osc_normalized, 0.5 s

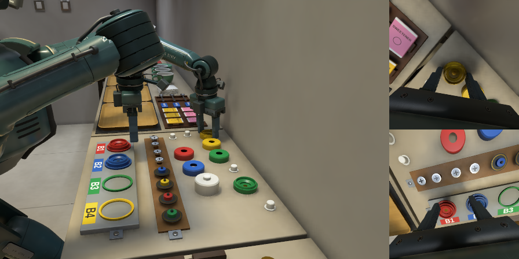R 334 117 72, 0 0 -100, 0 -100 0, 69. L 568 210 19, 9 5 -100, 50 -87 0, 55. Base. Camera 323 -681 391, 21 91 -37, 98 -21 2

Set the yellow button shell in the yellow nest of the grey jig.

[0.506, -0.444, 0.112, 0.001, -0.018, 0.002, -0.25, -0.014, -0.009, 0.045, 0.001, 0.000, -0.008, 0.11, 0.000, 0.000, 0.000]
